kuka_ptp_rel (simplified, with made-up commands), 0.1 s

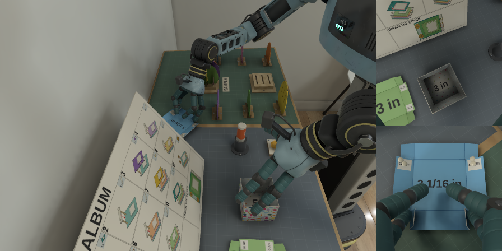R joints 19 39 -31 106 44 -64 89, 531 -168 32, 47 33 -82, 58 -82 0, 18, tips 19 -19 129, 19 15 129, -19 44 133, -19 -43 132. L joints 9 53 -7 135 63 -82 93, 439 199 173, 44 -37 -82, -65 -76 0, 112, tips 19 94 113, 19 -93 114, -19 -93 114, -19 93 114. Torso joints 697. Base. Camera 612 460 600, -10 -70 -71, -97 22 -8

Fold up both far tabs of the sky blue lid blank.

R: GRIP(27.8)
R: SET_thumb({thumb_x 0.0, thumb_y -9.1, thumb_z 2.5})
R: SET_index({index_x 0.0, index_y 10.1, index_z 2.5})
R: SET_middle({middle_x 0.0, middle_y 5.0, middle_z 0.0})
R: SET_ring({ring_x 0.0, ring_y -6.0, ring_z 0.1})
